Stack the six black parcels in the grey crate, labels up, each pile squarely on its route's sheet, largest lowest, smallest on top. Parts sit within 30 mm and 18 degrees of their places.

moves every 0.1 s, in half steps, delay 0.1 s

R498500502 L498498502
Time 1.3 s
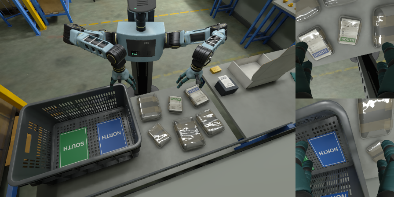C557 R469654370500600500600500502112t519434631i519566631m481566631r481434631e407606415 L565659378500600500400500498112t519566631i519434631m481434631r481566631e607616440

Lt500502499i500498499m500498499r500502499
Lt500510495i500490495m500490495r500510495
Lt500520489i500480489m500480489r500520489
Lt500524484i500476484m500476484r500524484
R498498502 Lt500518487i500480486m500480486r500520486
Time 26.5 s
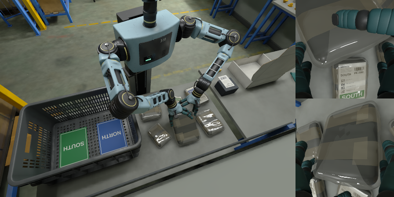C557 R557699341551580468414547480112t519433631i519567631m481569630r481433631e479616318 L570706360469588464405471511112t519566631i519433630m481433631r481567631e624623434

R506382497497502496500m500477506 L500384498496504501500
R514408482527502506500m500477506 L506394487525502509500
R520442467561502516500m500477506 L513410474559502518500
R528474454584502521500 L515428462582504525500
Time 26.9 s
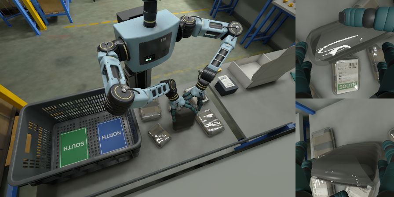C557 R558682340550580468414547481112t519433631i519567631m481566631r481433631e476606317 L572688360468588465405470510112t519566631i519435631m481433631r481567631e626616442

R532496443592502521500 L515446447591504530500
R537506436581502515500m500482504 L513464436577504528500i500517504
R538512426m500483504 L513486423547504520500i500516504
R535516418518502496500m500483504 L514506415513504508500i500516505e456512403
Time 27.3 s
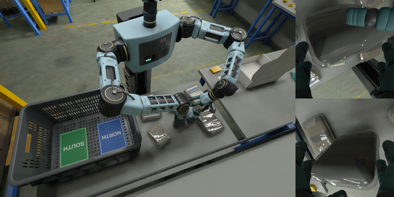C557 R561682332539592504408539500112t519433631i519567631m481564632r481433631e470604315 L575682353457590504410457494112t519566631i519436631m481433631r481567631e623612422

R532516411488502490500m500482504 L516522409484504498500
R531514407464502485500m500482505 L517534407460504491500
R529512407445502481500 L519544404441502484500i500521506
R528516413434502479500 L520556410433502481500
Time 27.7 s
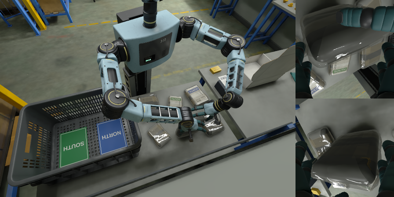C557 R567686316541591503409542499112t519433631i519567631m481567631r481433631e472609316 L580685337456590502410457496112t519566631i519431630m481433631r481567631e617615409

R524530428436502479500 L517568419433502481500i500522506
R521556447453500482500 L511584438450502489500
R516584468480500489500e534544511 L503596461477502497500i500521506
R509606489508500499500e538558515 L496604484505502503500
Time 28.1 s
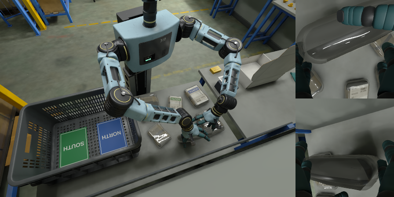C557 R571691303549583475413547485112t519433631i519567631m481565631r481430629e475609317 L584696323466590472406467509112t519566631i519432630m481433631r481567631e616620410

R503626508528500510500m500485504r500508504 L488604504527502508500i500522506
R504632526535498519500m500491502r500516508 L482600519538502509500
R505608534533500520500m500491503r500515507 L483584525535502503500
R499588538525500519500m500490503r500515506 L480570529528502496500t500495502i500510502
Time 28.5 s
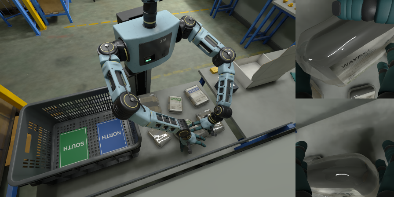C557 R571708302546587484411546491112t519433631i519567631m481563632r481426627e480619319 L583711323463591482407463505112t519571629i519442634m481433631r481567631e610629404

R499564536516500514500r500514505 L479554525519502491500t500492503i500507502
R500542528510498511500t500495497i500505497m500493502r500507502 L484536516513504490500t499494501i500499499m500495497r500505497
R501520518507498507500m500493502r500504501 L491520509509504491500t499493502i500496498r500504497
R499504510505498505500i500504498m500493502r500502500 L496506503507506491500t499492503i500495498r500503498
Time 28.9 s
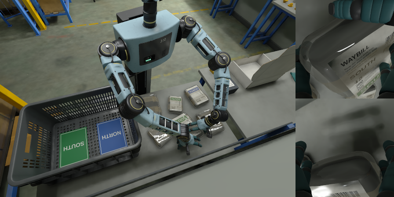C557 R570721307538592496408538498112t519431629i519569629m481569630r481434631e485629323 L582721328462592493408461499112t519575626i519440633m481431630r481571628e605634400

R495494505505498503500r500500499 L500498502507504491500t500491504i500496498
R491490509m500494502r500499499 L501494506507504493500t500497501i500505501m500501500
R489492520m500495501r500498499 L497496519505502495500t500498501i500510503m500507503r500495502
R483496541502500500500m500497501r500497499 L491496536t500497501i500515504m500511504r500491504
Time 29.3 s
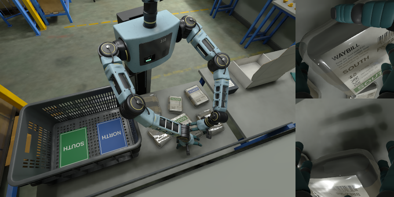C557 R569721307537593499407537498112t519428628i519572628m481566630r481434630e485630324 L582722329463593497407463499112t518572627i519434630m481429628r481572627e603634399

R479500566504500497500m500499500r500497499 L486500557502502502500t500497502i500513504
R475502578m500500501r500496498 L481502567t500494503i500513502m500509503r500491503
R478500572m500501500 L483502563503500504500t500496502i500508501m500503501r500497501
R481500555r500497499 L486500546t500497501i500505500m500499500r500501500e521488521
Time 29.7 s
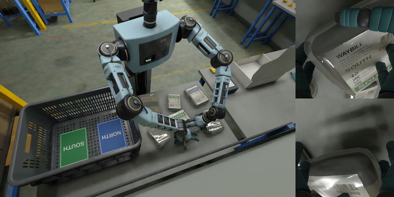C557 R567722315538593500407538498112t519428628i519572628m481568629r481431629e483627322 L581722336463593498407463499112t518571628i519441632m481439632r481564631e608633403

R488500530502500500500m500499500 Lt501499500i500502500m500496499r500503499e509492509
Rm500499500 L495498511t501500500i500501500m500496499r500504499
Rr500501500 Lt500501500m500496499
Rm500499500 Lt500502499i500486496m500491496r500506497
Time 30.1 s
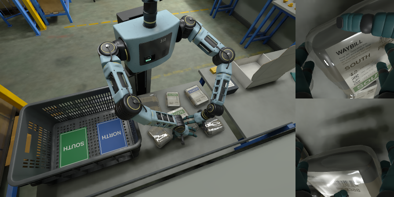C557 R565722322538593501408538498112t519428628i519572628m481570629r481428628e482626321 L579722341462593499407462498112t519570628i519442631m481437632r481566630e611631407

Rm500499500 Lt500501500i500484496r500505498
Rm500499500 Lt500501500i500485495
R498498502m500501500 Li500495498
Rm500502500 Li500501500
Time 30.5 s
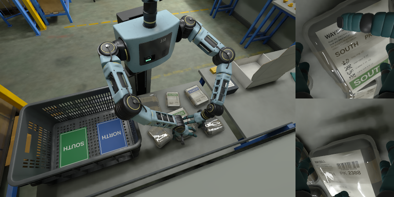C557 R565722322538593501407538498112t519428628i519572628m481569628r481429628e482626321 L579722341462593499407462498112t519571628i519427627m481429628r481571628e611631407

R499498504 Li500502501
hold
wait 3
R498492502500496500500 L495492505500496500500
R497482506500490500500 L489484510500492500500
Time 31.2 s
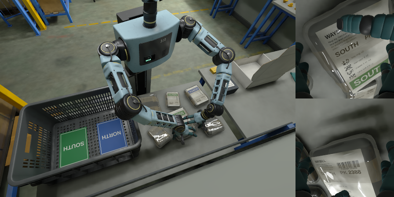C557 R565722322538593501407538498112t519428628i519572628m481571628r481429628e482625321 L579722341462593499407462498112t519572628i519428628m481429628r481571628e611631407

R494472517500484500500 L481474521500486500500
R488466528500480498500 L472466532500482500500
R480470543500484498500e488472490 L466470547500484500500
R471482555 L464480558
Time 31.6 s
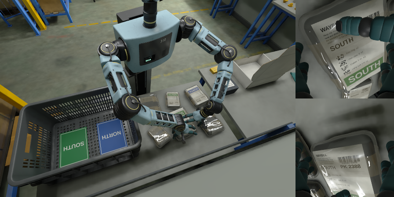C557 R564718324538593503408538492112t519428628i519572628m481571628r481429628e480623320 L577719344462593497408462492112t519572628i519428628m481429628r481571628e614628410

R470496557500496500500 L464494558
R473512550 L469508555
R481530535 L477526540
R487544522 L485542524
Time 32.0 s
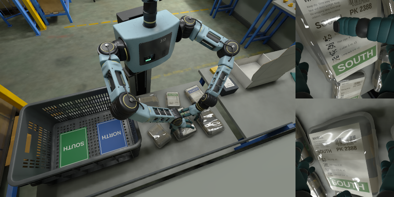C557 R560717332538592505409538488112t519428628i519572628m481571628r481429628e479620319 L571717353463593495408462488112t519572628i519428628m481429628r481571628e618626415

R493544511 L493546511
R497538506t500505503i500494503m500493503r500503502 L495538505500498500500t500494503i500507503m500504503r500494503
R503522504t500511503r500509503 L492524499t500497501i500503501m500499500r500498501
R507510505i500494502r500509503 L488510498t500497501i500508503m500505502r500494502
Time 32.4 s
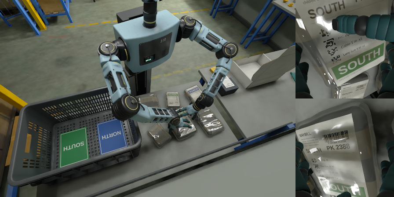C557 R559724335538592505408538488112t519429628i519571629m481570629r481430628e480624320 L570724356462593495408462488112t519570629i519428628m481429628r481570629e617629415

Rt500505501i500495501m500496501r500507502 L490502497500500500500t500495501i500512504m500510503r500490503
Rt500502500i500495501m500501500 L492500499t500492503i500517506m500514504r500486504
R503500504t500503501i500495502m500495502r500505502 Lr500488503
Rt500507502i500491503m500487505r500510503 Lt500492503i500519506m500510504r500490503
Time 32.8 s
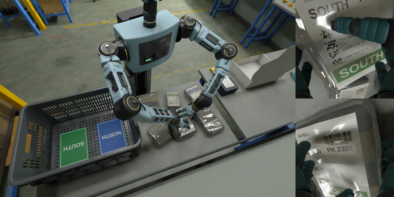C557 R560725335538593505408538487109t519439631i519564631m481571629r481438631e481626320 L569725355463593495408463487112t519564631i519431629m481438632r481560632e616630414

Rt500510502i500485504m500480506r500515503 Lt500492502i500520505m500511503r500490502
Rt500509502i500484504m500479507r500514502 Li500521505m500511503r500491501
Rr500510501 Lt500496501r500494501
Rm500481506
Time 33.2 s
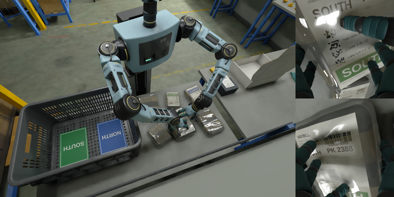C557 R559725335537593505408537487095t519448633i519559633m481569629r481451634e481625320 L569725356464593495408463486104t519554634i519434630m481443634r481548635e616630415

Rt500501500 Lm500509502
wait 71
R498498502 L494498499
R494498501t500493499i500496501m500489504r500495500 L498498500t500506499i500512504m500502501r500506499
R494498501t500483496i500507497m500498500r500483496 Lt500514495i500500501m500491496r500517495
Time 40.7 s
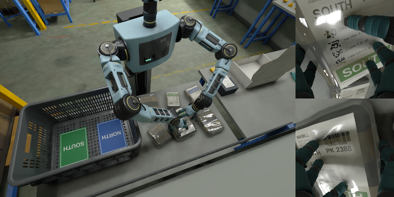C557 R559725335537593505408537487091t519451634i519558633m481568630r481453634e481625320 L569725356464593495408463486101t519553634i519435630m481444634r481547635e616630415

Rt500479494i500515494m500505497r500476493 L498500500t500518494i500493497m500484494r500524493
R498504502t500484495i500515494m500506497r500480494 L498504500t500514494i500492496m500484493r500520493
R498508500i500509496m500505497r500488496 L498510502t500507497i500493496m500490496
R498512500m500503499e497520505 L498512502i500497499
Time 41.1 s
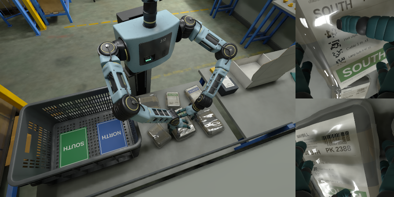C557 R558725335538592505408538487112t519431629i519569629m481570628r481433629e480625320 L569725355463593495408462487112t519570629i519430629m481432629r481568630e616630415

R498512502t500505503i500495503m500495503r500503502e495524505 L496510503t500495503i500505503m500505503r500494503
R503508504t500511503i500489503m500489504r500510503 L492506499t500489503i500512504m500511503r500489503
R507502505t500505502i500498501m500497501r500502501 L489502495t500498501i500504502m500505502r500497502
R507500505t500501501i500497501m500495502r500504502 L490500497t500493503i500512504m500512504r500490504
